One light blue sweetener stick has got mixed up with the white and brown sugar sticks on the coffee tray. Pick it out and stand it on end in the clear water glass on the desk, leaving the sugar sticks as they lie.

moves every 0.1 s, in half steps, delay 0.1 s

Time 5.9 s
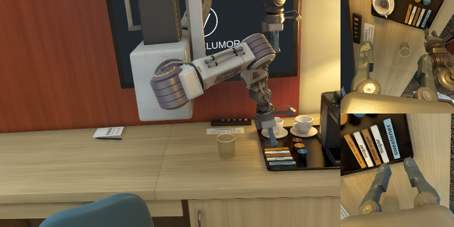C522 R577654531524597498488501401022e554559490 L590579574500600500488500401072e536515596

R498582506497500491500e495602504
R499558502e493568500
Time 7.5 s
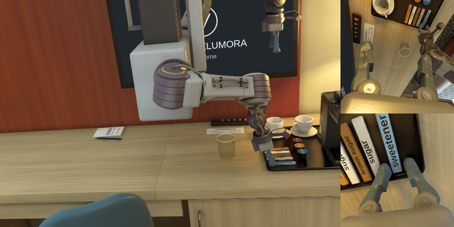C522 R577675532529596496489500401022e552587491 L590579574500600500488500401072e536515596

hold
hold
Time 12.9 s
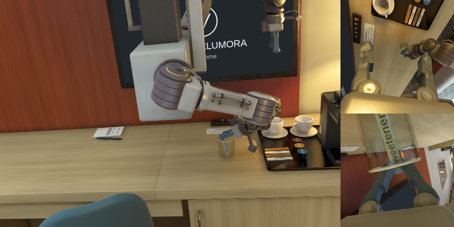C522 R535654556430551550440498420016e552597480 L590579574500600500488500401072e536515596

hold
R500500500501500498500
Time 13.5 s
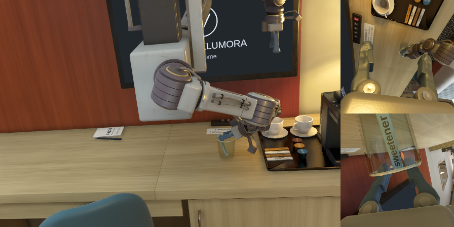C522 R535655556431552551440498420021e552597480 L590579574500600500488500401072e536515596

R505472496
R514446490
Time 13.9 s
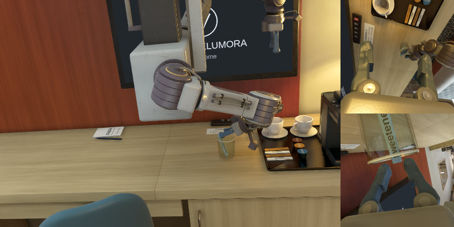C522 R537648554431552551440498420021e554594476 L590579574500600500488500401072e536515596

R543406468500500500540
R539420470500498500540
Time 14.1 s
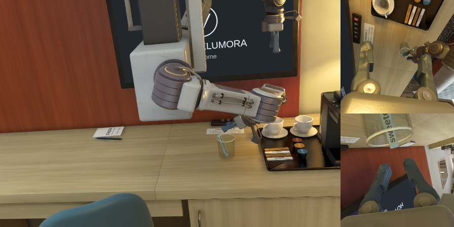C522 R539642553431552551439498421023e555593475 L590579574500600500488500401072e536515596

R531442478500498500540
R518466488501498503539
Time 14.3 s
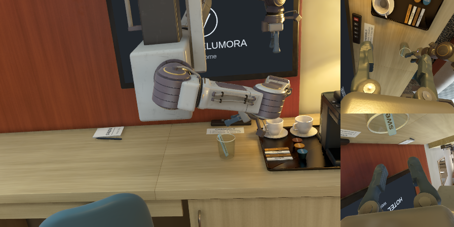C522 R543635550432552551439498420038e557589472 L590579574500600500488500401072e536515596

hold
hold
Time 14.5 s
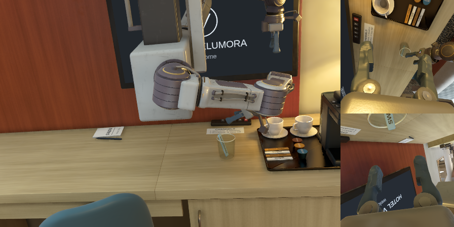C522 R544633549431552551440498420056e558586471 L590579574500600500488500401072e536515596

R501500498500500500500
R500500500
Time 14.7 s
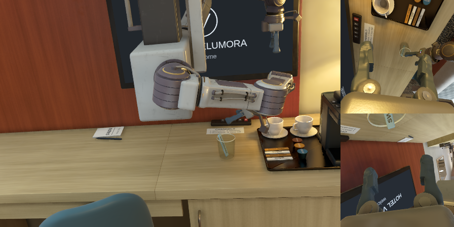C522 R544632549431551551440498420072e558586471 L590579574500600500488500401072e536515596

hold
hold
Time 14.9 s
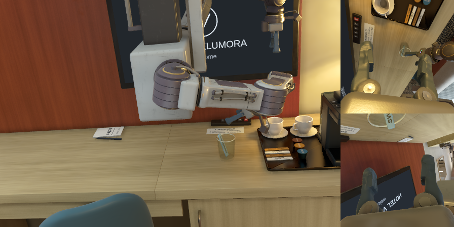C522 R544632549431551551440498420072e558586471 L590579574500600500488500401072e536515596

R500500500
hold
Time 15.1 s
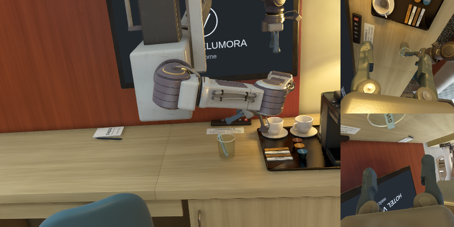C522 R544632549431551551440498420072e558586471 L590579574500600500488500401072e536515596

hold
hold
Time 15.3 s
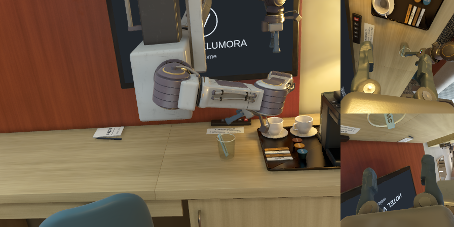C522 R544632549431551551440498420072e558586471 L590579574500600500488500401072e536515596

hold
hold
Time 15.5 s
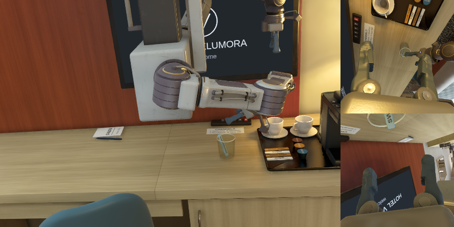C522 R544632549431551551440498420072e558586471 L590579574500600500488500401072e536515596

done
